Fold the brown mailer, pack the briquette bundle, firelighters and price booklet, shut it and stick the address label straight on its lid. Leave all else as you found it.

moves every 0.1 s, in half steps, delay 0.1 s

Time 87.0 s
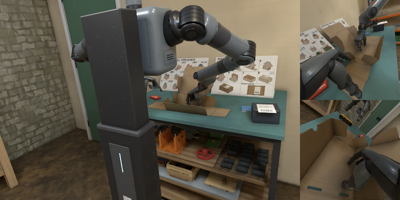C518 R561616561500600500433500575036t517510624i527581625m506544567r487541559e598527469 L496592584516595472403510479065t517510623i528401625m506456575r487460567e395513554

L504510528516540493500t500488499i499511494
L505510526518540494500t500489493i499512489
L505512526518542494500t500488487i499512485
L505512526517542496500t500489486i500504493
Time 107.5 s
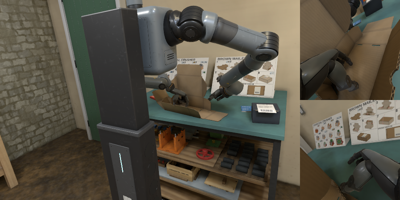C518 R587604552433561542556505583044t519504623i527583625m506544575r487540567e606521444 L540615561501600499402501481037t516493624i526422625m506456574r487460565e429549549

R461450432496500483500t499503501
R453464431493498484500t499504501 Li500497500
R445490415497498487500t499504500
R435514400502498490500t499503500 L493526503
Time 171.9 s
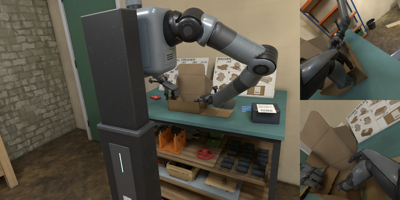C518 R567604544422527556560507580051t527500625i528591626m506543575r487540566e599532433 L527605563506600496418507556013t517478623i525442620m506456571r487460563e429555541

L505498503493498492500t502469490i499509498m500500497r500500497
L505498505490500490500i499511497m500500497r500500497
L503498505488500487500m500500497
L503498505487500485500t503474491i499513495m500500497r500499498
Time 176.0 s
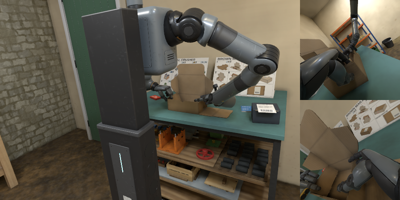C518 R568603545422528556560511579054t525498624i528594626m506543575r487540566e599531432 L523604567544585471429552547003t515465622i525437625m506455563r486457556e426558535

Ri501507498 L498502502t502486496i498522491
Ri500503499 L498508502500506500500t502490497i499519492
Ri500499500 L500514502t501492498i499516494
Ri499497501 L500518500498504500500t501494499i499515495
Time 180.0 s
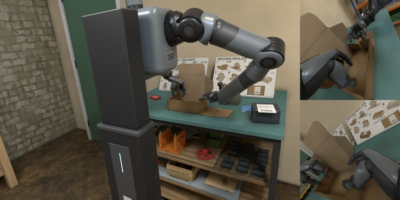C518 R573598539422528555559508580035t517511624i527581625m506544574r487540566e602524428 L538597562499600500401499489025t517482624i526425625m506456575r487460567e434562529

R591462466493498474500 L516546503500460500500
R591458505492498480500 L510548502502474500500
R585456551489498485500 L504552501502486500500
R576456586487498493500 L500552502500494500500
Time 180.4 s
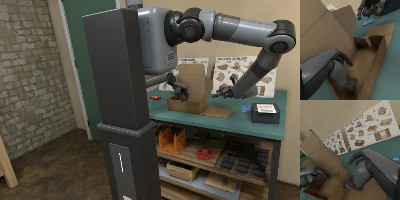C518 R592592533427542553560503580036t517510623i527582625m506544575r487540566e606511424 L542605563499600499408499460025t517482624i526425625m506456575r487460567e439565520

R562460603488500497500 L498542502
R541470605490502498500
R509480590 L500504500
R476490564
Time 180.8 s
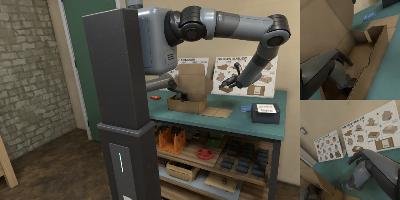C518 R606584553428549549559507580036t517510623i527582625m506544575r487540566e610507440 L542613563499600499409498458025t517482624i526425625m506456575r487460567e440566518

R466496536 L500500498
R481498512
R496500501
R500502500500500500500
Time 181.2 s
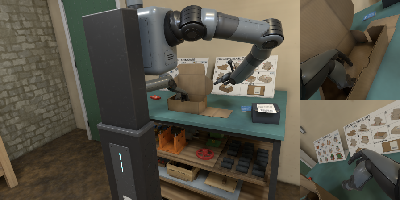C518 R601582562428550549560508580036t517510623i527582625m506544575r487540566e609510445 L542613563499600499409499458025t517482624i526425625m506456575r487460567e440566518

hold
hold
hold
R498498500 L498500500
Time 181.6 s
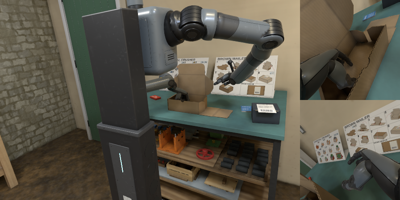C518 R601583562428550549560508580036t517510623i527582625m506544575r487540566e609510445 L542614563499600499409499458025t517482624i526425625m506456575r487460567e440566518

R496498499 L498498500
R497498497 L498498500
hold
L498500500
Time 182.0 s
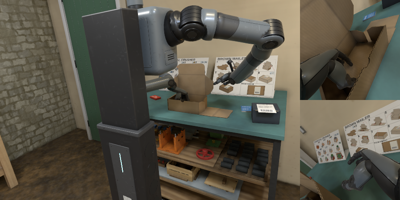C518 R601582562428550549560508580036t517510623i527582625m506544575r487540566e609510444 L542613563499600499409499458025t517482624i526425625m506456575r487460567e439566518

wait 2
L502504498
L504518499
L506528499500502498500
L504528501
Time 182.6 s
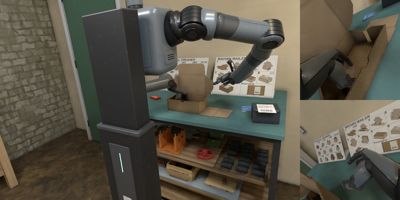C518 R601582562428550549560508580036t517510623i527582625m506544575r487540566e609510444 L542615563499600499409498458025t517482624i526425625m506456575r487460567e440566518

R500500500 L498534498
L497538497i500496501
L496540499
Li501494501
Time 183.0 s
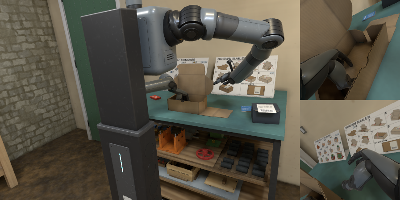C518 R600582561428550549560507580036t517510623i527582625m506544575r487540566e609510444 L543615563500600500409500458025t516484623i526428624m506456575r487460567e441565518

Lt501497500
Li501492501
Lt501496500i501491501
R507504506t500506500i499495500 L495542497
R511506506i499490500 Lt501496501i501490502
R504506501500498500500t500506500i499490500 Lt501495501i501490502
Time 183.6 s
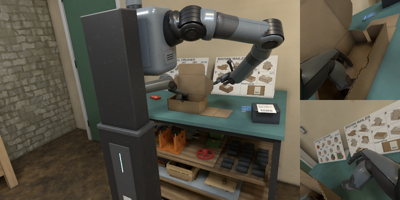C518 R600582561428550549560507580035t517511623i527582625m506544575r487540566e609510444 L543616563500600500409500458025t516484623i526428624m506456575r487460567e441566518

R485502484i500495500 Li501489502
R465502470t500503500i500497500 Li501488501
R454502468t500503500 L494540499i501487501
R447502478t500504500 Lt502495500i501487501
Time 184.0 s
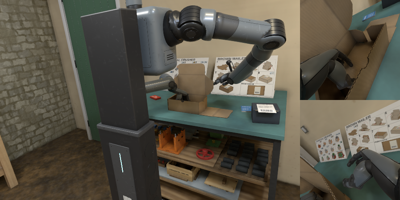C518 R596582557428550548559507580025t517517623i526572625m506544575r487540566e609511439 L543615563500600500409500458025t516483624i526428625m506456575r487460567e441566518

R444502492t500501500i500498500 Li501487501
R447502507t500505499i499494499m500500499r500500499
R457502521500500500500t501508499i499490498m500500497r500500497 Lt502495500i501487501
R470502526t501500500i500502500m500500501r500500501 Li501486501
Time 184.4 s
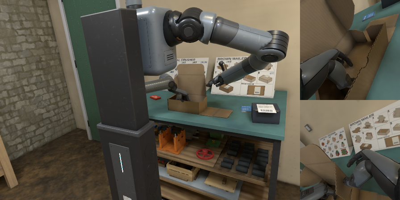C518 R584581554428550549559507580019t516521623i526569625m506544575r487540566e604521429 L543615563500600500409500459025t516483624i526427624m506456575r487460567e441566518

R486504519t502498501r500500501
Rt502495501m500500502r500500502 Li501486501
R502506509t502496501
Li501486501
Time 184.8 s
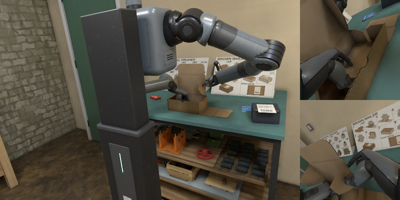C518 R580581556428550549559506580018t516522623i526570625m506544575r487540566e601527429 L543615563500600500409500459025t516482624i526426625m506456575r487460567e441565518

R502506511t501505500i500497500 Li501485501
R498508520498500502500t500506500i500496500
R495510525t500506500 Lt503496499
R495508522t500505500i500496500
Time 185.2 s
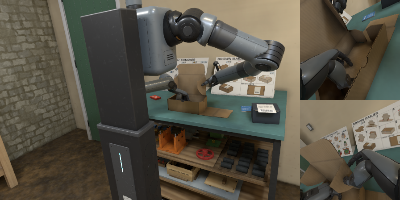C518 R579581557428550548559507580016t517523624i525569625m506544575r487540567e601528430 L543615563500600500409500459025t516482624i526426625m506456575r487460567e440565518

R499506516t500499500i500496500
R501506513i500496500 Li501485501
R502506511i499496500
R504506511i500496500 Li501484501
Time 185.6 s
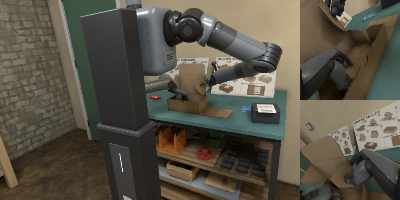C518 R577581560428550548559507581013t516525624i525564625m506544575r487540567e600529432 L543615563501600500409501459025t516482623i526426625m506456575r487460567e440566518

R506506509i500496500 Lt503495501
R508506510i500496500
R508506510t501503500i500499500
Rt501509498i499495498m500500498r500500499 L500540500
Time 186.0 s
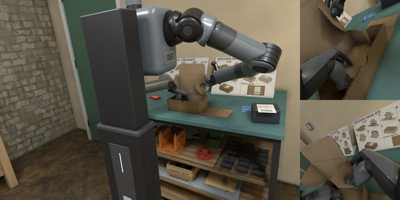C518 R578581560428550548559507581012t516523624i525560625m506544575r487540567e601529433 L543615563501600500409501459025t517482623i526425625m506456575r487460567e440566518

Rm500500497r500500497
Rt501510498i500494498m500500497 Lt503496500
Ri500493498m500500497r500500497
Rt501508499m500500497r500500497
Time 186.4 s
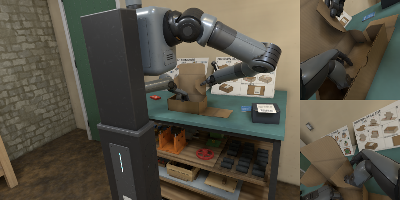C518 R578582561428550548559507580008t516527623i525559624m506544572r487540564e601530433 L543615563501600500409501459025t517482624i526425625m506456575r487460567e440566518

Rt501505499i500495498m500500497r500500497 Lt503497500
Rt501505499i500495498m500500497r500500497
Rt500505499m500500497r500500497
Rm500500497r500501498
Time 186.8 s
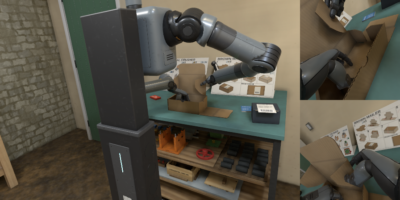C518 R578582561428550548559507580006t517529623i524557624m506544569r487540561e600530433 L543615563501600500409501459025t517482624i526425625m506456575r487460567e440566518

hold
Rm500501498r500501499 Lt504497501
hold
hold
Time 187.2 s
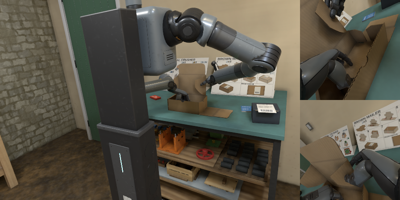C518 R578582561428550548559507580006t516529623i524557624m506544565r487541559e600530433 L543615563501600500409501459026t517482624i526424625m506456575r487460567e440566518

Ri500495499m500500499r500501499 Lt504497500i501488500
hold
Li501489500
R507508508
R508510510t501506499i500495498 Li501490501
R510510510 Lt503497500
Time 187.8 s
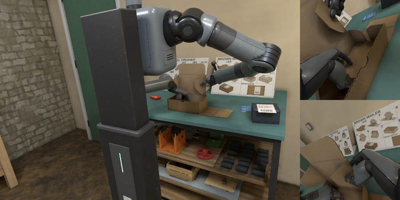C518 R578582561428550548559507580005t516529623i524556624m506545564r487542557e600530433 L543615563501600500409501459027t517483624i526423625m506456575r487460567e440565518

Rt500508498i500495498 L498540500t501495499i500501500m500500499
Rt500509498i500494498 Lt501493499i500506499m500500497r500500497
Rt500510498i500493498r500501499 Lt501494499
Rt500510498i499491497m500500499 Lt501492499i500506499m500500497r500500497
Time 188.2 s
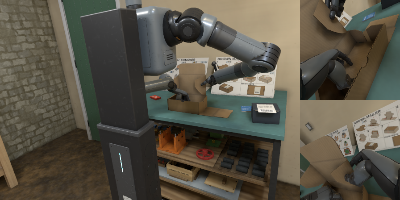C518 R578582562428550548559507580002t517531623i524555623m506545564r487542557e601529434 L543615563501600500409501459027t516484623i526424625m506456574r487460566e440566518

Rt500511497i499490496 Lt501489499i499507499m500500497r500500497
Ri499490495 Lt501488499i499508499m500500497r500500497
Rt500511497i499489496 Lt501487499m500500497r500500497
R507506504t500508497i499492497 Li499509499m500500497r500500497
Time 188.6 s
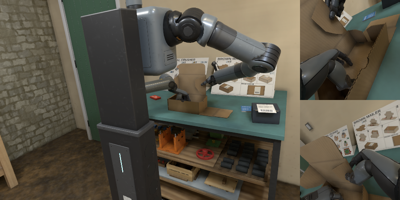C518 R578582562428550548559507580000t517534622i524552623m506545563r486543557e601530434 L544615563501600500409501459028t516485623i526425624m506456570r487460562e441566518

R507506506t500503499i500498499 L492540498m500500497
R507506508t500499500i500501500 Lm500500497r500499498
R509506504t500499500i500502500
R513506499t500498500i500502500 Lt502489499i500506499m500500497r500499498
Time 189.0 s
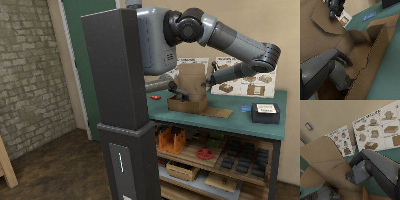C518 R579582562428550548559507580000t517533623i524553623m506545563r486543557e601530435 L544615563501600500409501458027t515484623i526426624m506456566r487459559e441566518

R518506494t500499500i500502500 Li500505500m500499498r500499498
R522504490t500496500i501507500m500500502r500499502 Lt502490500r500499499
R527502489t500489500i501517501m500500506r500499505 Li500504500
R529502488t501481500i502522501r500499505 Lt502491500m500500501r500500501
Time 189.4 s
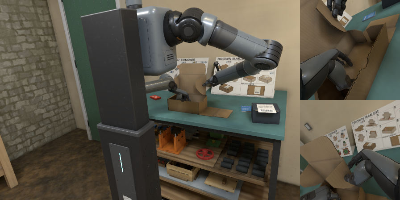C518 R582583560428550548559507580006t516529623i524557624m506545564r486543557e602526434 L544615563501600500409501458027t515485623i526427624m506455564r487458557e441566518

R535504487i502518501m500500506r500499505 Lt502492500i500503500m500500502
R540506484t500492500i501509500m500500505r500499505 Lt502493500i500502500m500501503r500501502
R547510471t500499500m500499505r500499504 Lt502494500i500501500r500501502
R550516456500500498500i500501500r500499503 Lm500501503r500501503
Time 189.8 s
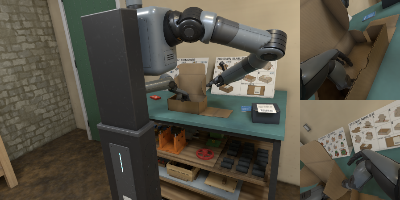C518 R588583556428550548559507580034t517511623i526579625m506544571r487541564e606518434 L544615563501600500409500459027t515485623i526427624m506455565r487458558e441566518

R532538437502500492500m500500502
R504562425500502490500 Lm500500502r500500502
R473570437493506494500
R450566457485508501500 L492542498t502493499i500502500
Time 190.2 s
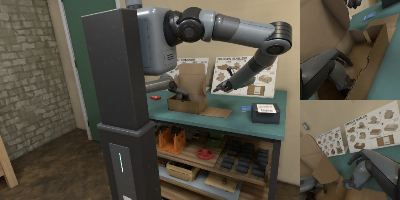C518 R594590542431553549560504580033t517512623i527580625m506544575r487540566e606514426 L544615563500600499409500459027t515485623i526427624m506456568r487459561e441566518

R443564482485508505500
R450564506489506504500 Lt502492500m500500499r500500499
R459554522494504501500 Lt502491500i500503500
R466538527 Lt502490500i500505500m500500498r500499498
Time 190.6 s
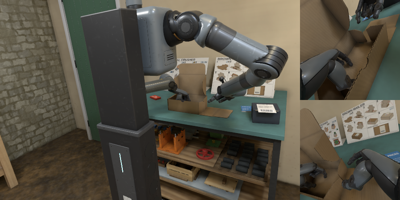C518 R583603536433556548564512576033t517512623i527580625m506544575r487540566e593533416 L544616563501600500409501459027t515485623i526427624m506456569r487459561e441566518

R469522528 Lm500500497r500499498
R471512529 Lr500499498
R479508522 Li500504500m500499498
R491504512 Lt502491500i500503500
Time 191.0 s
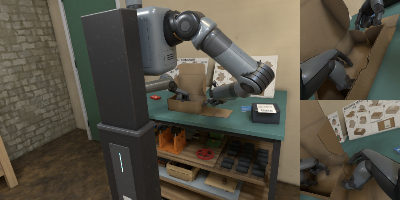C518 R575608541433557548565512575033t517512623i527580625m506544575r487540566e584544418 L544615563501600500409500459027t515485623i526427624m506456566r487458559e441566518

R513494497 Lt502492500i500502500m500500501
R537482479 Li500501500r500501501
R553468471500496498500 Lt502493500m500500502r500501502
R559456472503490495500 Lm500500502
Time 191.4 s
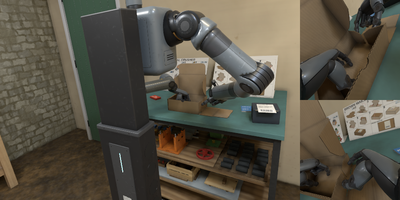C518 R577606540433557548565512575033t517512623i527580625m506544575r487540566e586542417 L544615563501600500409500459027t515485623i526427624m506456566r487458558e441566518

R556448477506484491500 Lm500500502
R555446483506482489500 Lr500500501
R554446485507482487500e560364544 Lt502492499i500502500
R541460488504486491500e529414525
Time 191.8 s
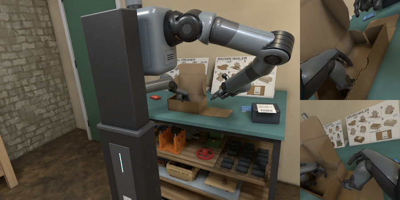C518 R588595534432559544557505582033t517512623i527580625m506544575r487540566e603516420 L544615563500600500409500459027t515485623i526427624m506456568r487459560e441566518

R517486496e510466510 Lm500500499r500500499
R504502501 Lt502490500i500503500
Lt502489500i500505500m500500498r500499498
Lm500500498r500499498
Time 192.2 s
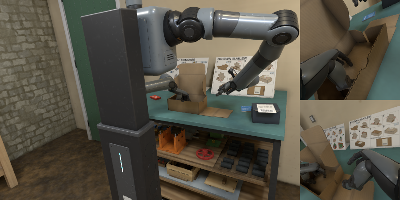C518 R593590531433562541552500585033t517512623i527580625m506544575r487540566e607505423 L544616563501600500409501459027t515485623i526427624m506456567r487459560e441566518

Lm500500497r500499498
R501504506 Lt502490500i500504500
R498504508 Lt502491500i500503500m500500499
R499504506 Lt502492500i500502500m500500501r500501501
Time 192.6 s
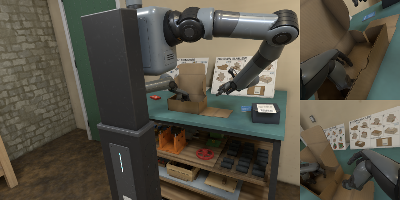C518 R593590531433561541552501585033t517512623i527580625m506544575r487540566e607505423 L544615563500600500409500458027t515485623i526427624m506456564r486457558e441565518

Lt502493499i500501500m500500502r500501502
R503502505 Lm500500503
Lt502494500i500500501m500500503r500501502
Lt502492500i500502500
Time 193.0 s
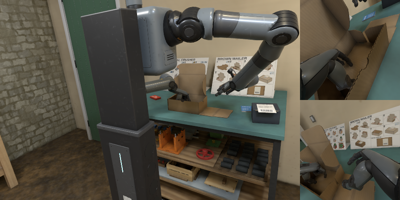C518 R592590531432561541552501585033t517512623i527580625m506544575r487540566e607505423 L544616563500600500409500459027t515485623i526427624m506456566r487458559e441566518

R505506507500500498500 Lt502490500i500503500
R506508511499498494500 Lt502491500m500500499r500499499
R509510516499496487500 Li500502500
R512512521496494479500
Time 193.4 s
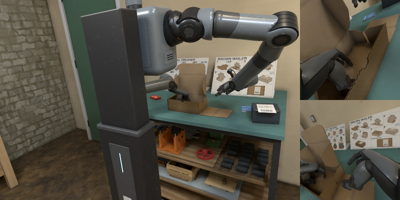C518 R593590532434563541552499586033t517512623i527580625m506544575r487540566e607506423 L544615563500600500409500459027t515485623i526427624m506456568r487459560e441565518

R513514523495492474500
R515514524496490471500 Lt502492500
R516516522493486466500e494526501
R516516520491482465500e492530500
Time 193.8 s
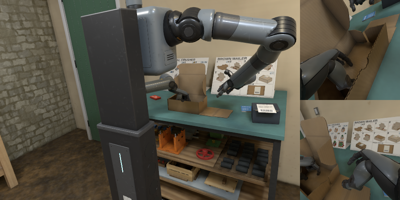C518 R595593536444575535546492589033t517512623i527580625m506544575r487540566e606510424 L544615563500600500409500459027t515485623i526427624m506456567r487458559e441565518

R513514515491478467500e490534500
R515512507489474467500e486538497
R515508499489470467500e485538495
R510502492490466471500e483538492
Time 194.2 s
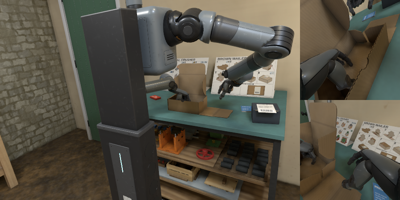C518 R598596537460589522528489595033t517512623i527580625m506544575r487540566e604517424 L544615563500600500409500459027t515485623i526427624m506456567r487458559e441565518

R507500487491462476500e481538492
R506496483494458480500e481536494
R505492478497458483500e481532492
R503490474501458486500e480530490
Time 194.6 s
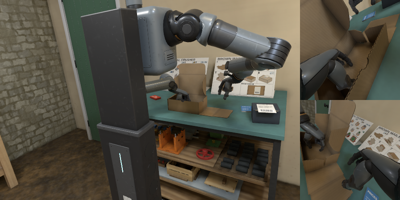C518 R600595533473596508499491600033t517512623i527580625m506544575r487540566e600525422 L544615563500600500409500459027t515485623i526427624m506456567r487458559e441565518

R503488474504460491500e482528490
R505488477506464493500e483524492
R505490478506468493500e485520493
R503492484505474495500e487516495
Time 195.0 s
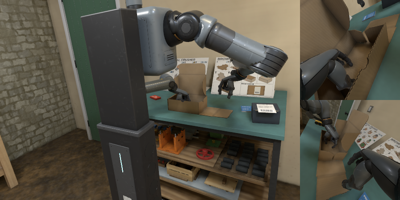C518 R600592527480598505470489595033t517512623i527580625m506544575r487540566e596531420 L544615563500600500409500459027t515485623i526427624m506456567r487458559e441566518

R503494488505480497500e490512498
R503496495502486498500e494506499
R504502499500494500500
hold
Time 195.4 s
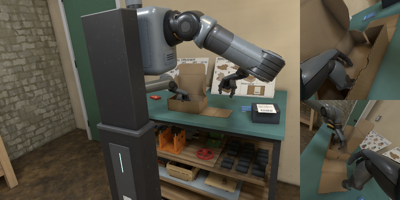C518 R600589523482598506455486588033t517512623i527580625m506544575r487540566e594534419 L544615563500600500409500459027t515485623i526427624m506456567r487458559e441565518

R503504505
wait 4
R505502503
hold
hold
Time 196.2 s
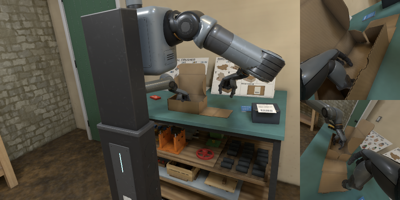C518 R600589523482598506454486588033t517512623i527580625m506544575r487540566e594534419 L544615563500600500409500459027t515485623i526427624m506456567r487458559e441565518

hold
Rt500499500i500502500
Rt500493501i501508501
Rt500484501i502517501
R503504505t501481500i502518500
Rt500482498i501516498
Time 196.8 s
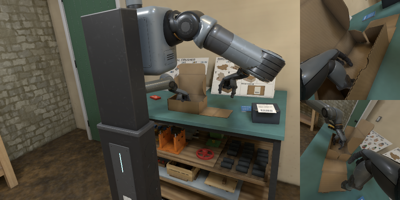C518 R600589523482598506454486588045t517505624i527589626m506544575r487540566e594534419 L544615563500600500409500459027t515485623i526427624m506456567r487458559e441565518

Ri501509498
hold
hold
hold
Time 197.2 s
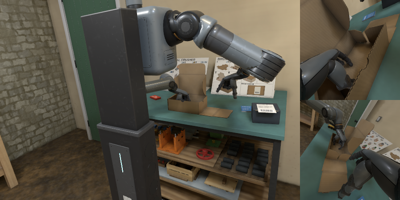C518 R600589523482598506454486588070t517488622i529605624m506544575r487540566e594534419 L544615563500600500409500459027t515485623i526427624m506456567r487458559e441565518

hold
R500516502504488499500t500508502i500498501
R496528501507476497500t500514502i499493501
R496534501507472495500t500516499i499489501
R498534500508472493500t500512495i499488500
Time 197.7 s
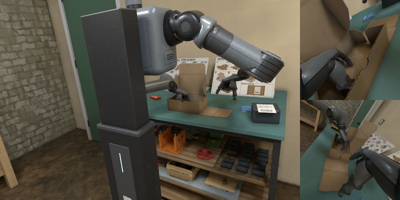C518 R599592522482598507447484583062t517494624i529602625m506544575r487540566e593535420 L544615563500600500409500459027t515485623i526427624m506456567r487458559e441565518

R500536498506472493500t500510489i499489495
R501538496503474495500t500511486i499488489
R505540495503478495500t500504493i499488485
R505540495501480494500t500504494i500497493
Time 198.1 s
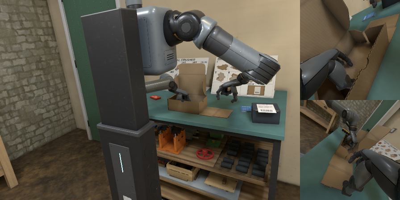C518 R599599521485599509430483570037t517511614i527585620m506544575r487540566e593537424 L544615563500600500409500459027t515485623i526427624m506456567r487458559e441565518

R505540497499484494500i500497494
R506536501501488496500t500503499i500499501
R504534501500494498500t500501499i500498497
R503530503t500502500i500499500
